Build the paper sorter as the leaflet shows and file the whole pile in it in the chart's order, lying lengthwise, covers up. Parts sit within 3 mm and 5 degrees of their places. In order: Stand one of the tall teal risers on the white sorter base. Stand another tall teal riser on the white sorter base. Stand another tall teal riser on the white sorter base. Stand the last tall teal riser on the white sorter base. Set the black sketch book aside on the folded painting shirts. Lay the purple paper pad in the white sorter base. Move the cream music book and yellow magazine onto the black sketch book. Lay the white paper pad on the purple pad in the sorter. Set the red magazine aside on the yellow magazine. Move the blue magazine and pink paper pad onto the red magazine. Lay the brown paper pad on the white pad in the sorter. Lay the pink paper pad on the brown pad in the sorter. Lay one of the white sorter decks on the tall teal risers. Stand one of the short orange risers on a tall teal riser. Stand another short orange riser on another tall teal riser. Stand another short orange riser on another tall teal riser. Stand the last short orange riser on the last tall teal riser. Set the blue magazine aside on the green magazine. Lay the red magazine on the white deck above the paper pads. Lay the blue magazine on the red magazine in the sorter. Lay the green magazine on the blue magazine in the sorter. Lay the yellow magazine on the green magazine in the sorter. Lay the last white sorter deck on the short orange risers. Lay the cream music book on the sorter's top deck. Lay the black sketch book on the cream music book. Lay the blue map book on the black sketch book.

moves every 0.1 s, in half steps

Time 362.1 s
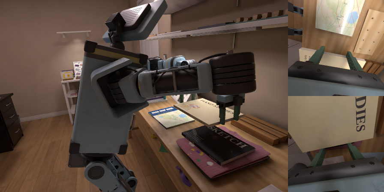C519 R586592414501600495592501539070e551524347 L557593484497600502591502540070e515542542

R461440598506500502500 L481440566494504498500e465466566
R459442594507504500500 L486440565494506498500
R456446592507506500500 L489446564496510499500
R457446588507508500500 L491446561496510499500
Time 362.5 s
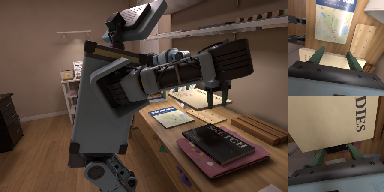C519 R579581430501600495594500534070e555517358 L554582502497600503594502535070e507536556

R460452580507508500500 L493452552494510498500
R463458572507506500500 L495460544494510498500
R471470558507504500500e504478541 L500470530496508499500
R480480547507502500500 L504480515496506499500
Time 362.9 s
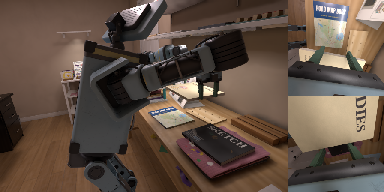C519 R573574441501600495596500528070e556512368 L552575514498600503596501530070e500533564

R488488533507500500500 L503488500
hold
L503494482
hold
hold
